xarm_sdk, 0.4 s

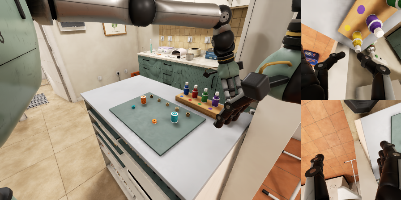R 446 -191 244, 0 0 -100, 0 100 0, 126, tips 0 -75 145, 23 74 147, 0 74 147, -23 74 147. L 758 73 137, 22 -25 -94, 71 71 -2, 26, tips 0 23 145, 23 -102 129, 0 -21 146, -23 -101 131. Base. Camera 211 -253 422, 36 79 -49, 90 -44 -5
right.set_servo_cartesian([446.4, -190.9, 244.2, 180.0, -0.1, 180.0])
right.set_gripper_position(850)
right.move_thumb(0.0, -75.3, 145.1)
right.move_index(23.0, 73.6, 146.7)
right.move_middle(0.0, 73.6, 146.7)
right.move_ring(-23.0, 73.6, 146.7)
left.set_servo_cartesian([757.6, 72.6, 137.5, -179.0, 19.5, 135.4])
left.set_gripper_position(177)
left.move_thumb(0.0, 23.1, 145.4)
left.move_index(23.0, -102.3, 129.2)
left.move_middle(0.0, -20.8, 146.5)
left.move_ring(-23.0, -101.0, 130.7)
base.move(0.0, 0.0, 0.0)

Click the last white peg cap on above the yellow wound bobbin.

right.set_servo_cartesian([446.4, -191.4, 244.2, 180.0, -0.1, 180.0])
left.set_servo_cartesian([771.0, 84.3, 118.0, -179.0, 19.5, 135.3])
left.set_gripper_position(109)
left.move_thumb(0.0, 17.4, 144.6)
left.move_index(23.0, -102.4, 129.2)
left.move_middle(0.0, -15.8, 146.5)
left.move_ring(-23.0, -102.9, 128.8)
base.move(0.1, -0.1, 0.0)
